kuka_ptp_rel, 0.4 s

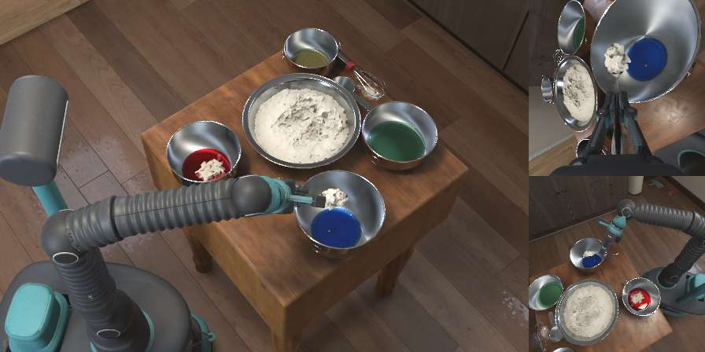R joints -12 -5 86 26 70 14, 512 195 954, 38 50 -78, 3 -85 -53, 6. Torso joints 155. Camera 542 -569 2252, -7 53 -85, 99 13 -1

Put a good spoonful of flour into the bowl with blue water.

PTP_REL {A1 9.90, A2 -1.09, A3 9.44, A4 26.55, A5 -1.33, A6 5.70}
GRIP(0.0)
